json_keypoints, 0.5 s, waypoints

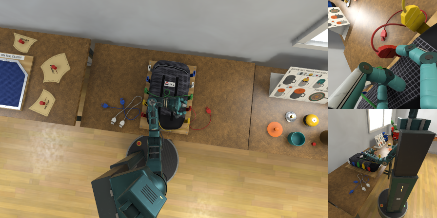R 386 338 174, 71 -29 -64, -60 24 -77, 53, tips 0 30 106, 32 19 153, -32 19 153. Base. Camera 205 205 1524, 2 12 -99, 96 -28 -1
{"arm": {"points": [300.7, 372.8, 250.8, 407.3, 329.3, 201.3, 363.8, 346.5, 145.7], "thumb": [0.0, 29.5, 106.4], "index": [32.3, 18.6, 153.1], "middle": [-32.1, 18.6, 152.9]}, "base": [0.0, 0.0, 0.000]}

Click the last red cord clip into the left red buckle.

{"arm": {"points": [320.3, 385.4, 326.5, 413.8, 336.7, 258.7, 365.7, 363.4, 211.8], "thumb": [0.0, 29.4, 106.4], "index": [32.3, 18.6, 152.1], "middle": [-32.2, 18.0, 152.8]}, "base": [-0.1, 0.0, 0.000]}
